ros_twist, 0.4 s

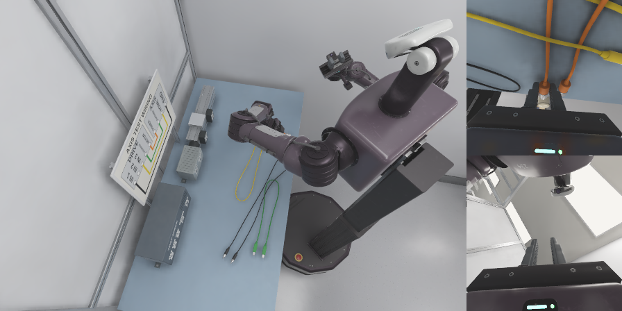R 325 -120 1395, -22 51 83, -31 -84 44, 24. L 385 -4 874, -35 -36 -86, 71 -71 0, 20. Base. Camera -65 580 2149, 38 -24 -90, -61 -79 -4

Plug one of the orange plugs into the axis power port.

right_twist: {linear: {x: 0.000, y: 0.000, z: 0.000}, angular: {x: 0.00, y: 0.00, z: 0.00}}
right_gripper: {position: 0.024}
left_twist: {linear: {x: 0.003, y: 0.030, z: 0.147}, angular: {x: 0.01, y: -0.01, z: 0.28}}
left_gripper: {position: 0.000}
cmd_vel: {linear: {x: 0.000, y: 0.000}, angular: {z: 0.000}}
